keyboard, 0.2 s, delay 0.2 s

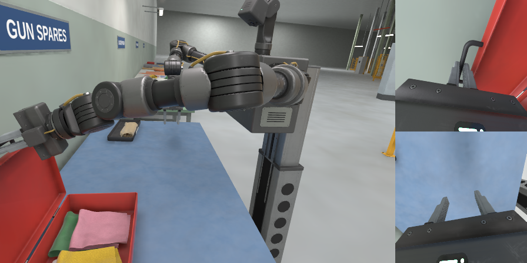R -114 379 1270, 0 100 0, 99 0 16, 61. L -407 224 479, -91 37 -17, 36 93 6, 10. Base. Camera 1351, 2 32 95, 100 -7 0

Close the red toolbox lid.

L> d23 r1 w4 i1 l2 x10
